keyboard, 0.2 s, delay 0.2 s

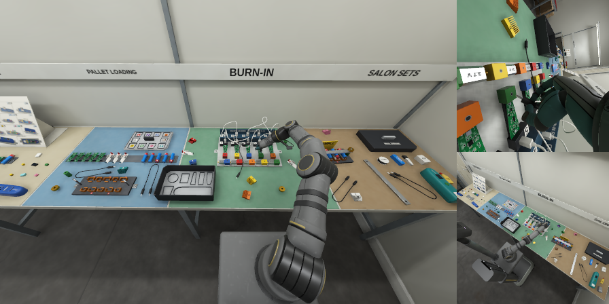R 181 639 603, -16 89 43, -94 -1 -34, 2, tips 15 28 90, 16 47 91, 6 38 53. Base. Head 0 48. Camera 699, 0 74 67, 100 0 0

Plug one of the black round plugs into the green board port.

> d1 r2 s2 i6 j2 x2
